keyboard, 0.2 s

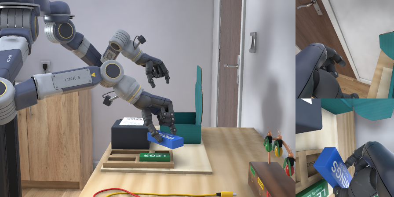R 52 265 972, 37 83 -42, 78 -4 62, 23, tips 15 21 124, 15 72 125, 6 45 63, -10 43 56, -22 42 51. L 51 165 1433, 32 93 -18, -77 15 -62, 40, tips 15 -9 125, 15 -84 125, 6 -44 75, -10 -40 66, -22 -39 60. Base. Camera 347, 0 16 99, 100 0 0

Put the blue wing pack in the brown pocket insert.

R> a14 w5 q8 x15 thumb -1 -1 0 L> x1
